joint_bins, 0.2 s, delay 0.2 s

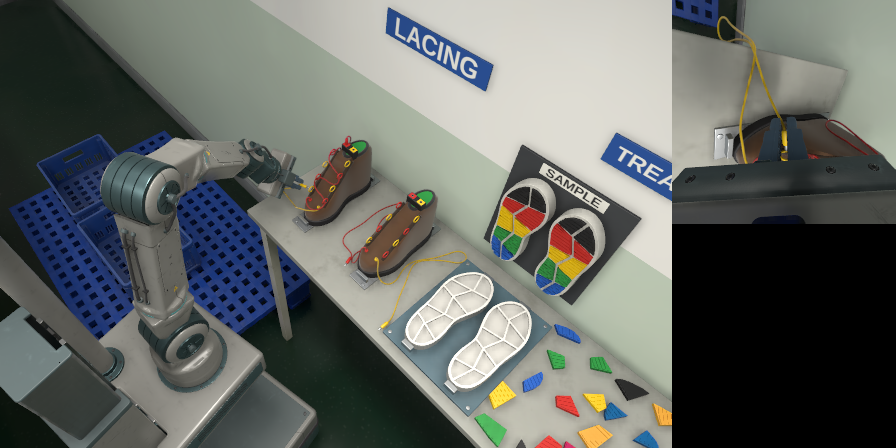R joints 8 5 23 127 -53 23 -36, 538 56 81, 59 -14 -80, 81 13 57, 7. Torso joints 357. Camera -97 -545 1034, 49 36 -79, 59 -80 0

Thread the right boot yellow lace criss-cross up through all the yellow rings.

128 128 128 128 128 128 128 0 128
